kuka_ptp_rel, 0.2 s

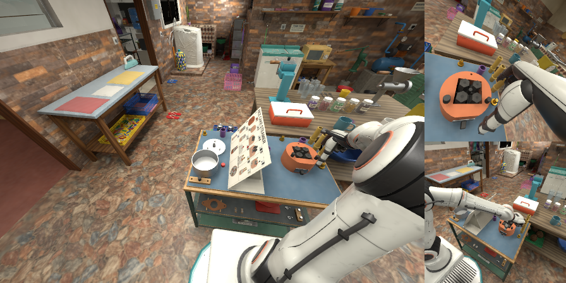R joints 40 11 109 24 27 -42, 579 -344 165, 9 4 -99, 88 -47 6, 100, tips 21 -16 175, 22 148 176, 9 61 106, -14 57 94, -30 55 84. Torso joints 420. Base. Camera 22 165 730, 70 9 -71, 13 -99 0

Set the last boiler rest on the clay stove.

PTP_REL {A1 -0.09, A2 -0.07, A3 -0.09, A4 -0.33, A5 0.12, A6 0.35}
GRIP(91.7)
SET_thumb({thumb_x -0.5, thumb_y 10.1, thumb_z 1.2})
SET_index({index_x -1.7, index_y -4.3, index_z 1.3})
